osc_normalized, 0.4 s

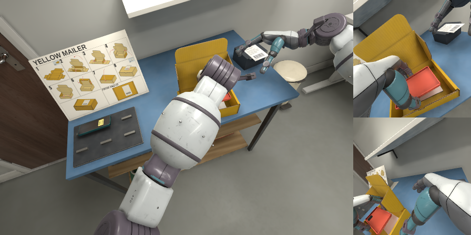R 843 -222 935, -11 82 -56, 99 13 0, 119, tips 21 -14 152, 30 129 154, 5 130 154. L 782 -4 882, 1 0 -100, -100 10 -1, 70, tips 22 -13 153, 30 -104 155, 6 -104 155. Base. Camera 377 206 1426, 55 -8 -83, -33 -94 -12

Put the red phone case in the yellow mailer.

[0.000, 0.000, 0.000, 0.000, 0.000, 0.000, -1.00, 0.000, 0.000, 0.000, 0.000, 0.000, 0.000, 0.000, 0.000, 0.000, 0.075, 0.038, -0.242, -0.010, -0.043, -0.042, 0.07, 0.000, 0.000, 0.000, 0.000, 0.000, 0.000, 0.000, 0.000, 0.000, 0.000, 0.000, 0.000]
